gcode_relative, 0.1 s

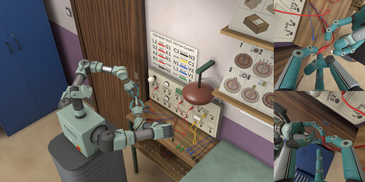R 523 75 204, 61 78 14, 9 11 -99, 40, tips 0 -28 147, 24 14 147, -24 14 147. L 553 116 203, 21 -32 -92, -67 -74 10, 19, tips 0 -28 100, 13 -5 145, -9 -4 144. Base. Camera -462 -1127 1551, 50 60 -63, 73 -68 -7

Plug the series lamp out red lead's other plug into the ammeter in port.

T2 G91 G1 X0.3 Y0.1 Z-0.2 A0.0 B0.0 C0.0 S3.5
